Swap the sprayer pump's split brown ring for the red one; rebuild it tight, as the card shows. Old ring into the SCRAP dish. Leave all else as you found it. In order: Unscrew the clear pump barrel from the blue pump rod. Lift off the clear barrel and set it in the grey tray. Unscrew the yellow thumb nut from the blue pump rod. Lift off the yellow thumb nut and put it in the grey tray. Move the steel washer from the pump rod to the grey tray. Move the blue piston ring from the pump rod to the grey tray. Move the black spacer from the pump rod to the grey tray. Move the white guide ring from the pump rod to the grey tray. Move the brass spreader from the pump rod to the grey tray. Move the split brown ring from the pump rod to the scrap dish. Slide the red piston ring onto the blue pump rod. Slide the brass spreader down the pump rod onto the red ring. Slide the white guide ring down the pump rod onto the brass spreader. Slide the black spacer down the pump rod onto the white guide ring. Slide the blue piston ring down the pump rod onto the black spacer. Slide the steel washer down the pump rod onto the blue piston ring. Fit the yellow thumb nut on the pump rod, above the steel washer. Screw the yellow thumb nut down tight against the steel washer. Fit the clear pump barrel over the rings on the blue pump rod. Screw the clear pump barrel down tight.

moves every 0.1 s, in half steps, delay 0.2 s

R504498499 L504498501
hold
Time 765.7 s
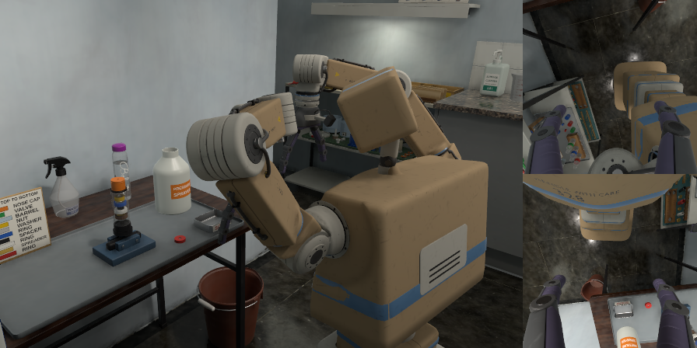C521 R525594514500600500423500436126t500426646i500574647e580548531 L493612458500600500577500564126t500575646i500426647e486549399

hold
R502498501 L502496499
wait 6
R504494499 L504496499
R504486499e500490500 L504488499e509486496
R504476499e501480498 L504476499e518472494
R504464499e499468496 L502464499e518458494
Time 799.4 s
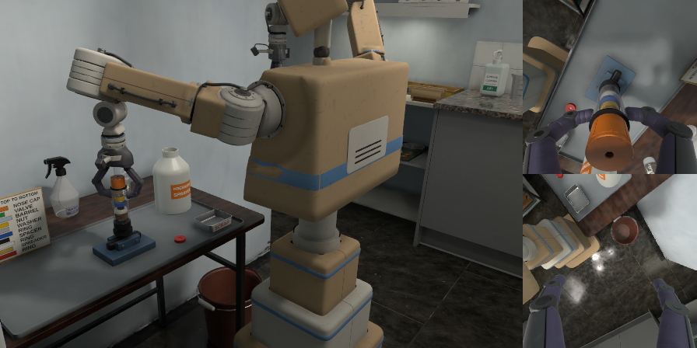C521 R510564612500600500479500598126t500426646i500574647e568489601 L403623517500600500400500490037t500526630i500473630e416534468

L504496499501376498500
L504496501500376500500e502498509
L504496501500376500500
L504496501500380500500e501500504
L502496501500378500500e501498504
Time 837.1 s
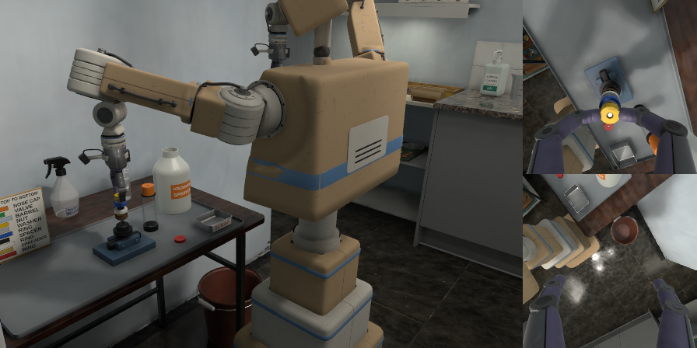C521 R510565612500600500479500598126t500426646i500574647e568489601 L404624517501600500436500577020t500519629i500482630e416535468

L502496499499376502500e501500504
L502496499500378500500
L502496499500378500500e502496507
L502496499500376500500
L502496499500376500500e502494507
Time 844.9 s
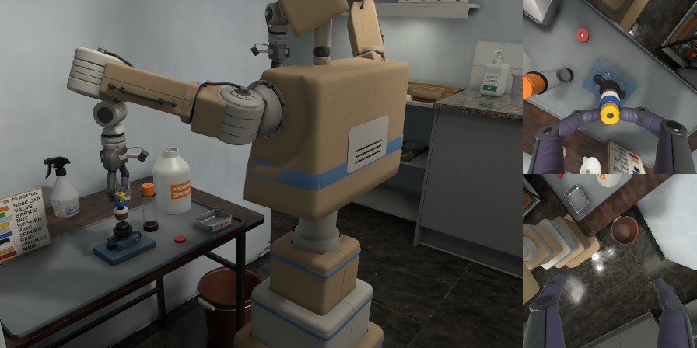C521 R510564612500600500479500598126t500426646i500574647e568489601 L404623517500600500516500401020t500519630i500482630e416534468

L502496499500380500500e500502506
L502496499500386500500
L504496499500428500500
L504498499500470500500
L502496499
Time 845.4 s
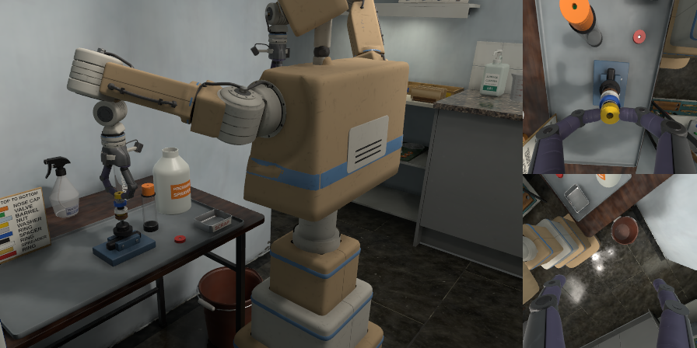C521 R510565612500600500479500598126t500426646i500574647e568489601 L404623517500600500589500454020t500519630i500482630e416535468

hold
L502494499
L502480501
L505464497500506500500e508468500
L515458483500534500500e509460484
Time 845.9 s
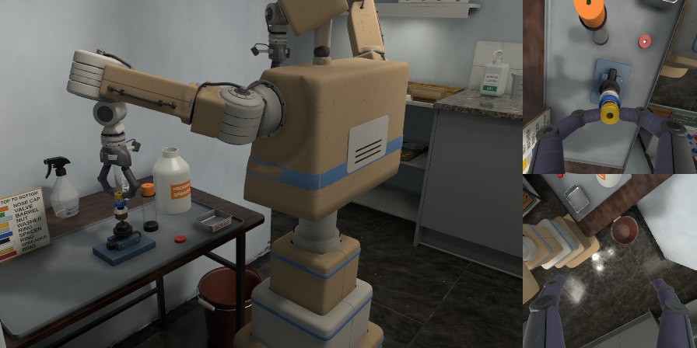C521 R510565612500600500479500598126t500426646i500574647e568489601 L404622517500600500590500457020t500519630i500482630e416535468

L526466464500564500500e505468464
L538502444500582500500e499492450
L545540433500588500500
L543572439500586500500
L536590452500586500500
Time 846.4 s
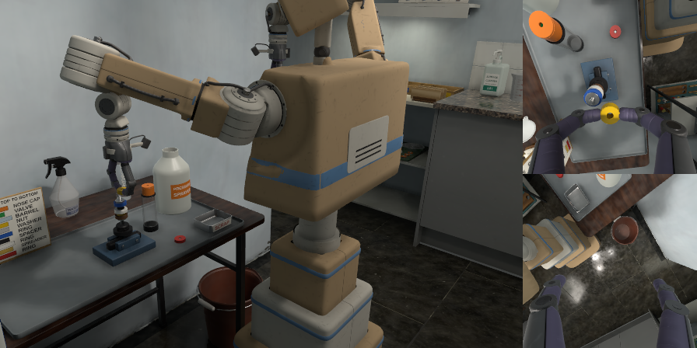C521 R510564612500600500479500598126t500426646i500574647e568489601 L410620507500600500556500417020t500519630i500482630e416530458

L526604464498586499500
L519606476500584500500e488570499
Re496500499 L513610483500586500500e491584504
L509604488500586500500e495578509
L506588493500586500500e499570512
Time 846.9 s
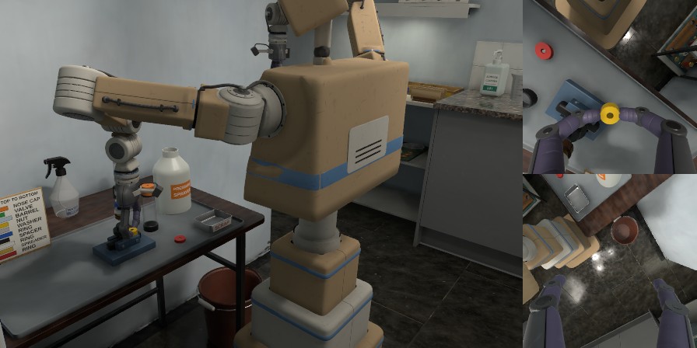C521 R510565612500600500479500598126t500426646i500574647e567489601 L416646499500600500484500401020t500519630i500482630e413546454

L505568497502582501500e501550513
L505546497502554501500
L502526501
L502512501
hold
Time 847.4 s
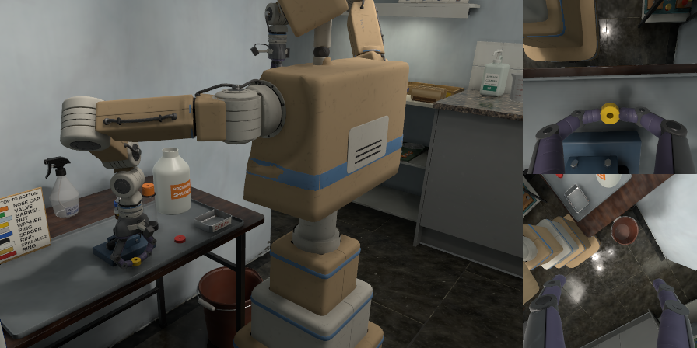C521 R510564612500600500479500598126t500426646i500574647e568489601 L417663498500600500435500424020t500519630i500482630e413557457

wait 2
Lt500497498i500507497
Lt500501500i500501500
Lt500502500i500498500
L502494499500498500500t500504500i500496500
L502480499t500504500i500495500
L502462501
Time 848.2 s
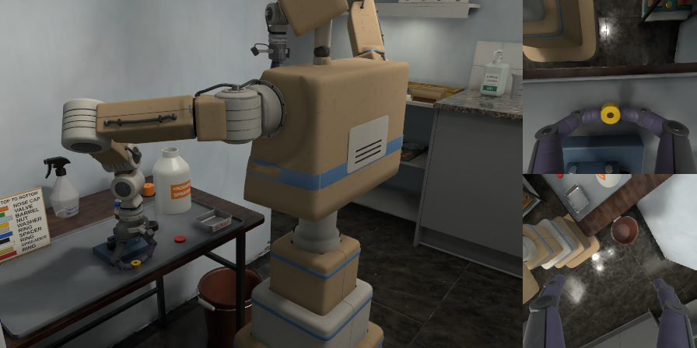C521 R510565612500600500479500598126t500426646i500574647e567489601 L417663498500600500436500423025t500522630i500480631e413558457

L501436502t500501500
L499416502
L497402503
L496398507e503440490
L494398513e504440499
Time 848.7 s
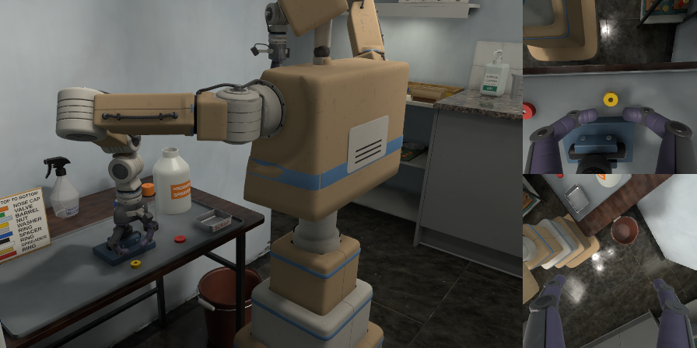C521 R510565612500600500479500598126t500426646i500574647e567489601 L416647498500600501436501423031t500524630i500477631e413549453

L488402522e506446510
L481408534498502499500e507448527
L471418546e511438544
L464438559e512450565
L458458565
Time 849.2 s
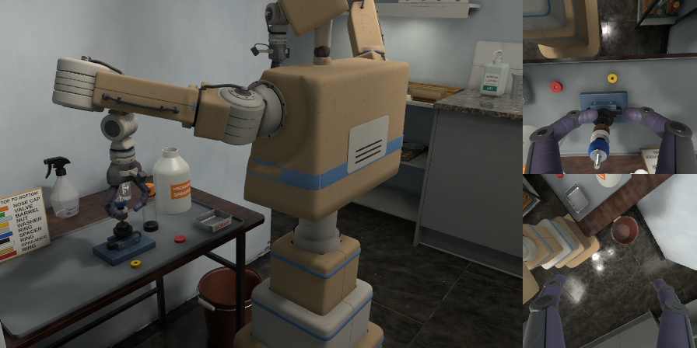C521 R510565612500600500479500598126t500426646i500574647e567489601 L412624505500600500435500424031t500524630i500477631e415534456

L464480557
L475492541
L487498519
hold
hold
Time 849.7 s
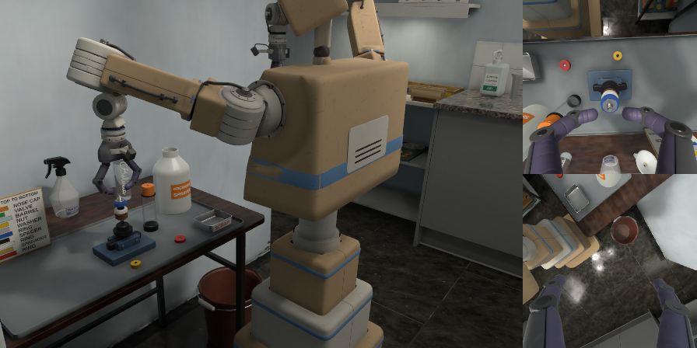C521 R510565612500600500479500598126t500426646i500574647e568489601 L404619517501600500435500424031t500524630i500477631e417530468

hold
L502508499t500499500i500501500
L502518499t500496499i500504498
L502526499t500497500i500503500
L502526501t500497499i500504498
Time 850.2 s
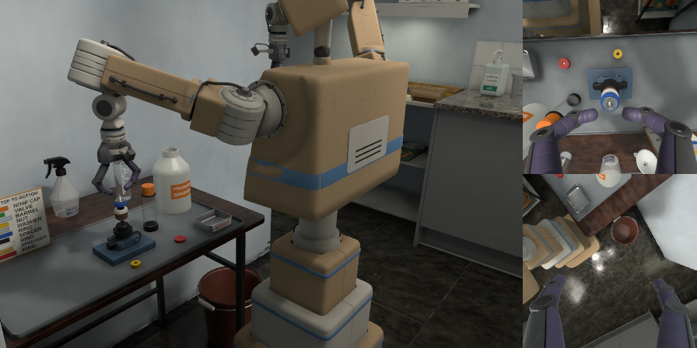C521 R510565612500600500479500598126t500426646i500574647e568489601 L404621517500600500435500424029t500523630i500478631e417532469

L502522499t500495498i500508497
L502516499t500501500i500502500
Lt500498500i500505499
Lt500503503i500495503
L502502499t500503503i500494503
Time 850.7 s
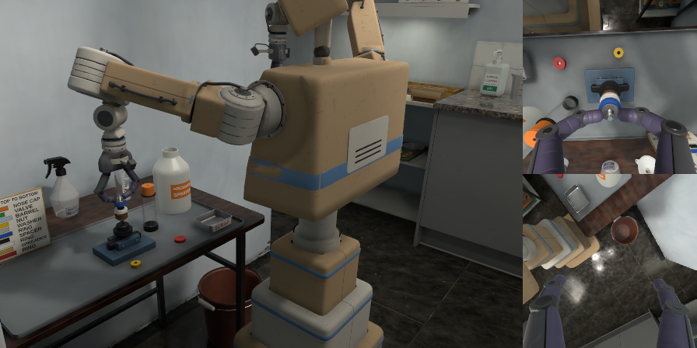C521 R510564612500600500479500598126t500426646i500574647e568489601 L404626518500600500435500424017t500519628i500485628e416535469

Li500493504
Lt500497503i500501503
L502500499t500496502i500504501
Li500506499
Lt500498502i500501499
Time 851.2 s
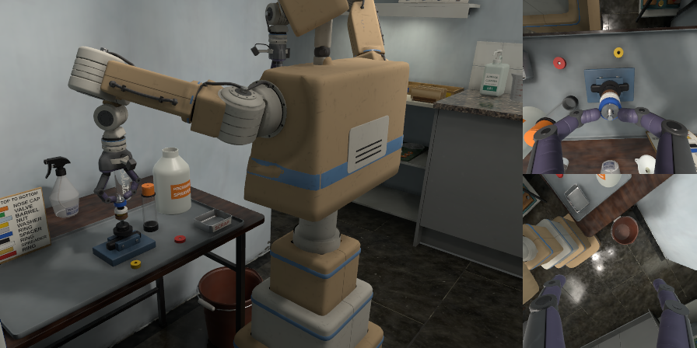C521 R510565612500600500479500598126t500426646i500574647e567489601 L404625517500600500435500424017t500516628i500482632e416534469

L504500499t500502501i500503498
Lt500501500i500506497
L502498499t500501500
Lt500499500i500505498
Li500505498
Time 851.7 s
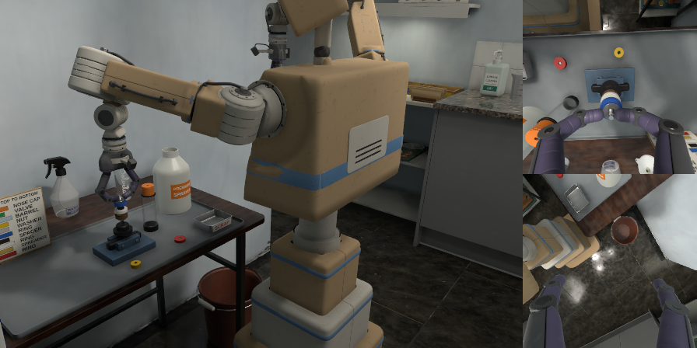C521 R510565612500600500479500598126t500426646i500574647e567489601 L404625518500600500435500424013t500515628i500485630e416534469

hold
Li500505498
hold
hold
hold
L501500496
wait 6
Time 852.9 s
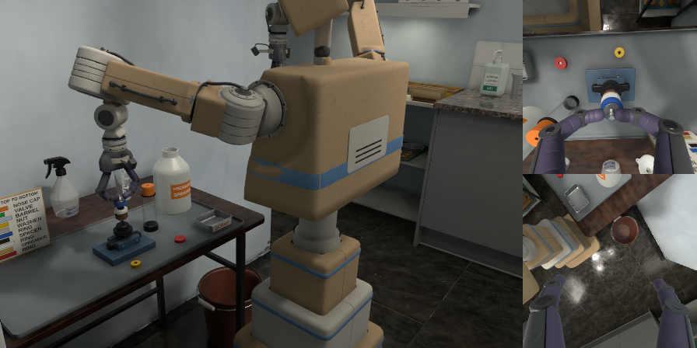C521 R510565612500600500479500598126t500426646i500574647e568489601 L404625518500600500435500424012t500514628i500485630e416534469

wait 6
L501494496
L501488496501500502500
L503484497t500499500i500506498
L502480499
L502466499t500498500
L502470499t500501502i500499502
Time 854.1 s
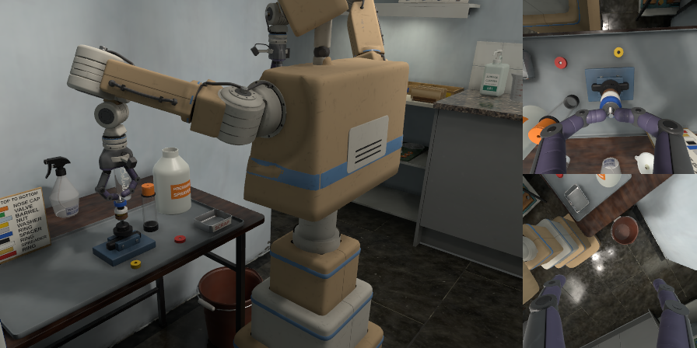C521 R510564612500600500479500598126t500426646i500574647e568489601 L404623518499600501435500424007t500513628i500490628e416533468

Lt500497502i500502503
Lt500496501i500503502
Lt500495500i500504500
Lt500501500i500499500
Lt500512500i500487500
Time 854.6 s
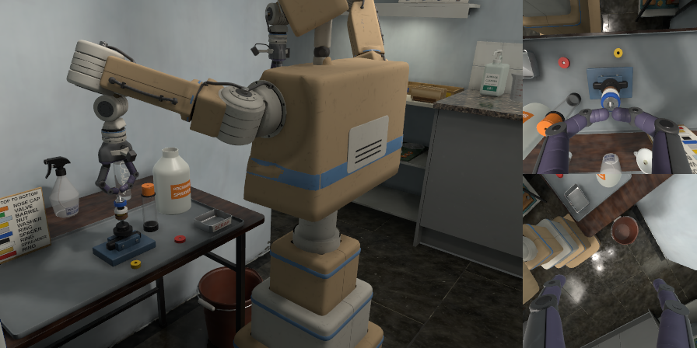C521 R510565612500600500479500598126t500426646i500574647e568489601 L404620518499600501435500424000t500509630i500493631e417531468

hold
L502496499498498499500
Li500495500
hold
hold
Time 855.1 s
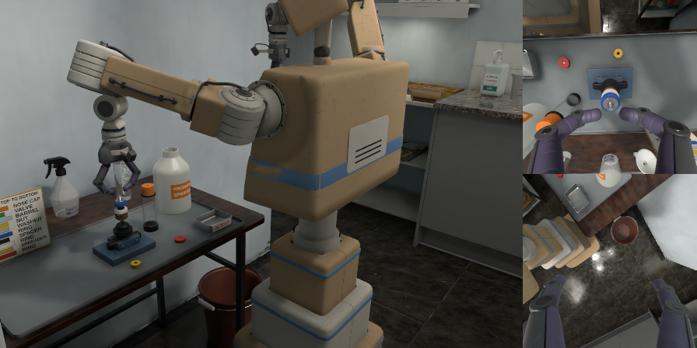C521 R510565612500600500479500598126t500426646i500574647e568489601 L404620518500600500436500423024t500521630i500480631e417531468

L501510498
L501526498500502500500
L501526498
L502512499
hold
hold
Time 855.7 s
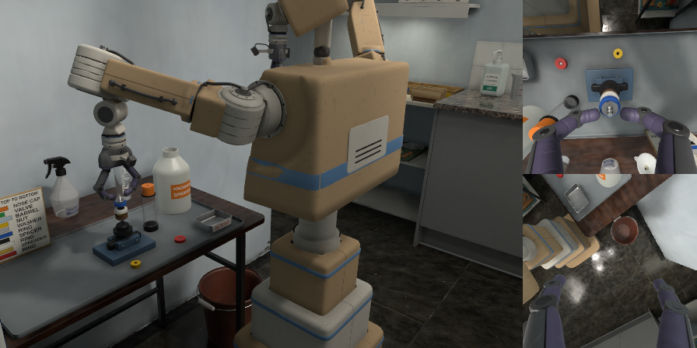C521 R510565612500600500479500598126t500426646i500574647e568489601 L404624517500600499435500424025t500521630i500479631e416534469

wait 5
L502498499
L502504499
L501512498502500501500
hold
L502502499
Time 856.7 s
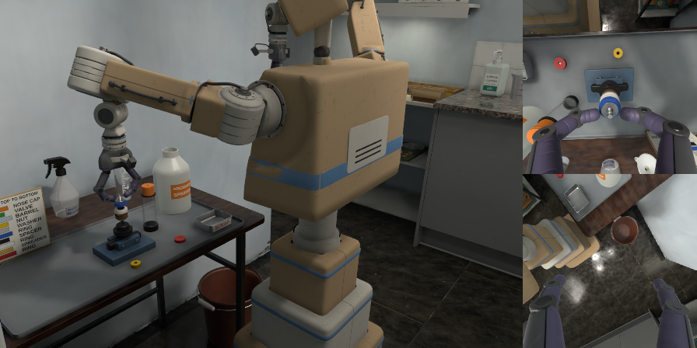C521 R510565612500600500479500598126t500426646i500574647e568489601 L404625517500600500435500424025t500521630i500479631e416535469

hold
hold
Lt500494500i500505500
hold
Li500505500
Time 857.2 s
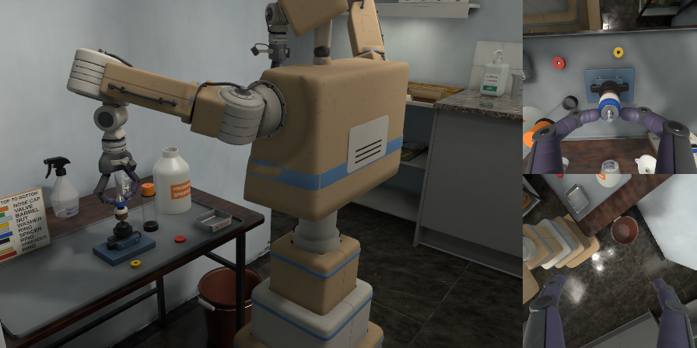C521 R510565612500600500479500598126t500426646i500574647e568489601 L404626517500600500435500424023t500520630i500480631e416535468

Lt500500499i500502498
Lt500499498i500505497
hold
Lt500497498i500505498
L502498499498500499500t500497499
hold
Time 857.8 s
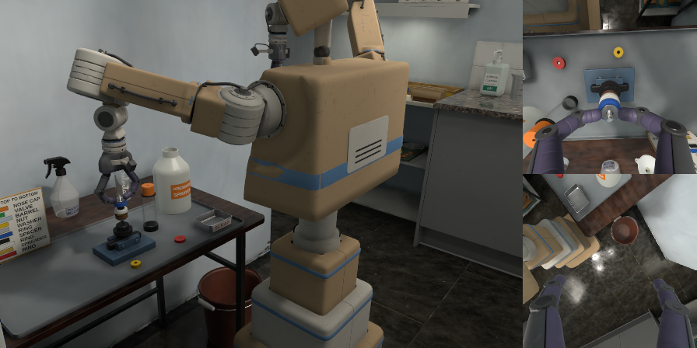C521 R510565612500600500479500598126t500426646i500574647e568489601 L404626517500600500435500424019t500519629i500482630e416535468

L502500499499500498500
hold
hold
L502494499499500502500
L502488499501500502500
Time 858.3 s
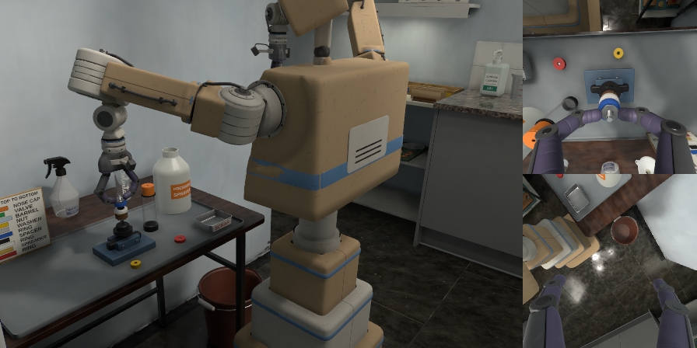C521 R510565612500600500479500598126t500426646i500574647e568489601 L404626517501600500435500424019t500518629i500482630e416535469

L502484499
L502480499
L502464499
L504446499
L519446497e511462497
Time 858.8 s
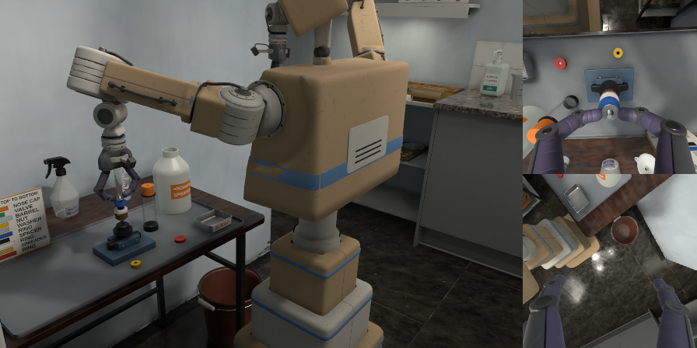C521 R510565612500600500479500598126t500426646i500574647e568489601 L404623517500600500435500424019t500518630i500482630e416533468

L539456492e512462495
L563486488e505480489
L579516484e498504491
L581548484
L572568486
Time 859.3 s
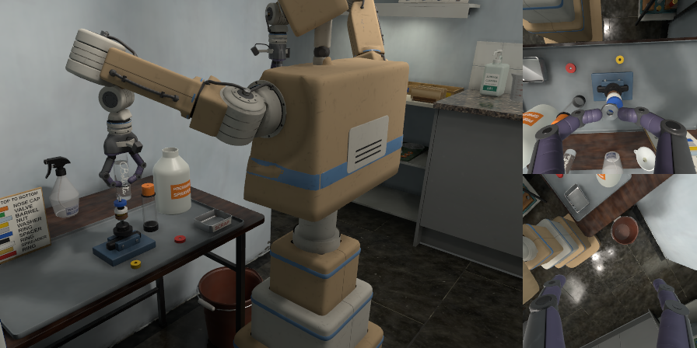C521 R510564612500600500479500598126t500426646i500574647e568489601 L413615515499600500435500424019t500518630i500482630e418527465

L559584489
L546590492
L535594493
L526596495
L518598494
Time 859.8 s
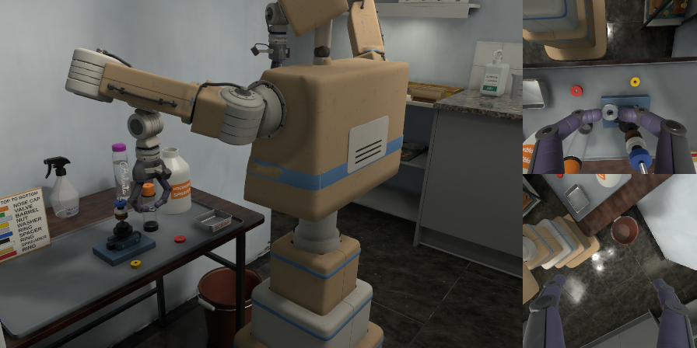C521 R510565612500600500479500598126t500426646i500574647e567489601 L428635513500600500435500424019t500518630i500482630e415540469

L514594495
L509578498
L504560499
L502540499
L501526498
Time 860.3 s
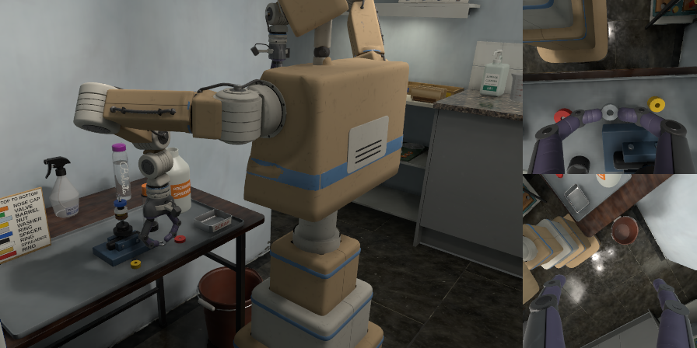C521 R510565612500600500479500598126t500426646i500574647e568489601 L431658512500600500435500424019t500518630i500482630e415556473

L502512499
hold
hold
hold
Lt500498499i500502499
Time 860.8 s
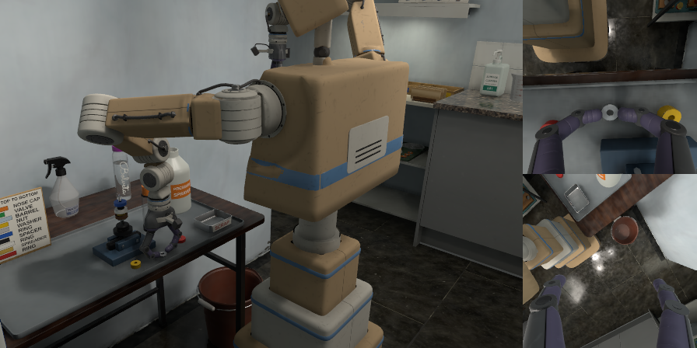C521 R510565612500600500479500598126t500426646i500574647e568489601 L431663512500600500435500424019t500518630i500482630e415559473

Lt500501500i500501500
Lt500502500i500498500
L500496500t500505500i500495500
L500488500t500509500i500491500
L500474500
L501446498
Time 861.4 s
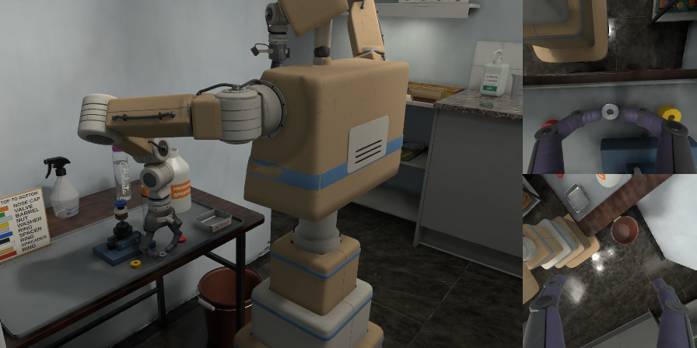C521 R510565612500600500479500598126t500426646i500574647e568489601 L431663512500600500435500424025t500522630i500480630e415558473

L500420500e496446491
L496400501i500499500e497428487
L491392502
L481390503
L470394504
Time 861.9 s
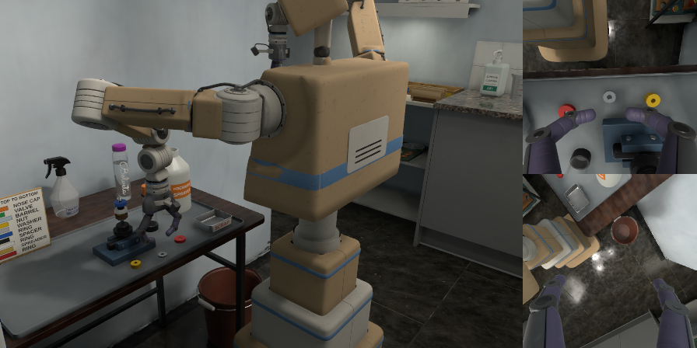C521 R510564612500600500479500598126t500426646i500574647e567489601 L430646512500600501435500424038t500528630i500474630e414544469

L452404508
L435416512
L419440516
L412462518e509478521
L424482513
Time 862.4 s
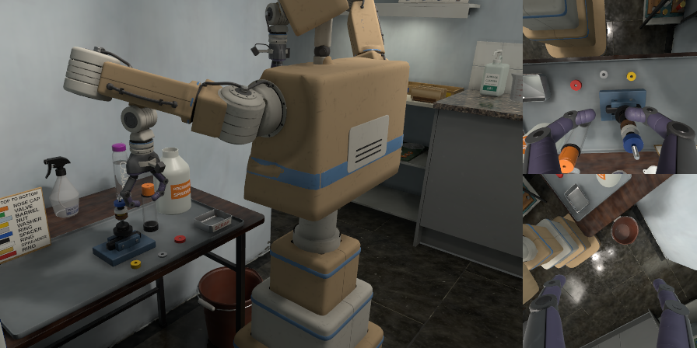C521 R510565612500600500479500598126t500426646i500574647e567489601 L418622514500600501435500424038t500528630i500474630e416532465

L444490510499502502500
L472496505
hold
hold
hold
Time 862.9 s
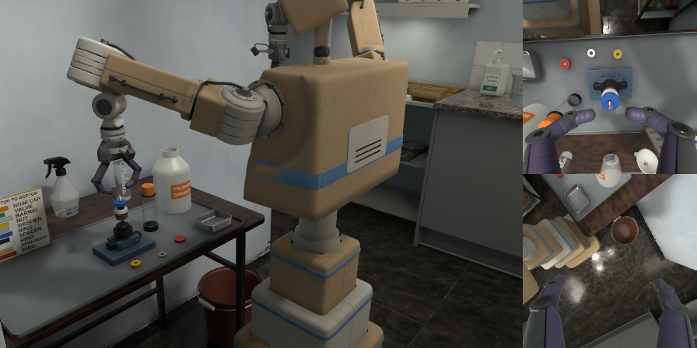C521 R510565612500600500479500598126t500426646i500574647e568489601 L403619517500600500435500424038t500528630i500473630e417530468

hold
L502512499
L502528499
L502540499
L502540499
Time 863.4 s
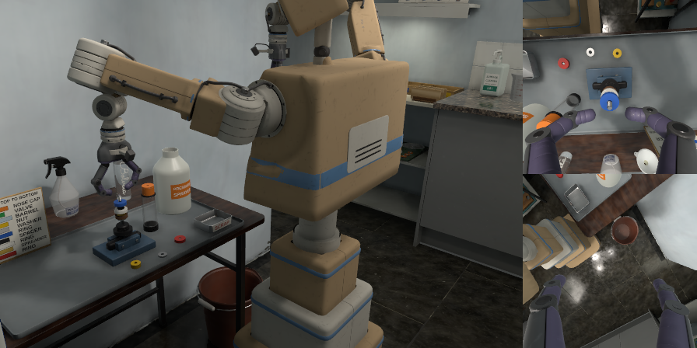C521 R510565612500600500479500598126t500426646i500574647e568489601 L404621517500600500435500424038t500528630i500473630e417532469

L504530499
L504516499
L502506499
hold
hold
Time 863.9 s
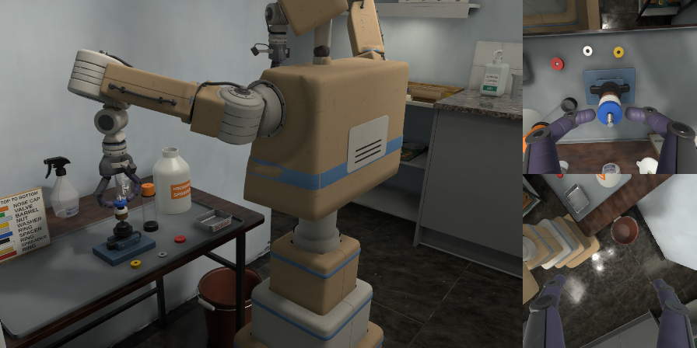C521 R510565612500600500479500598126t500426646i500574647e568489601 L404629517500600500435500424038t500528630i500473630e416536469

hold
L502496499500498500500t500494500i500504500
hold
Li500504500
Lt500502500i500500501
Lt500501500i500503499
Lt500498498i500507497
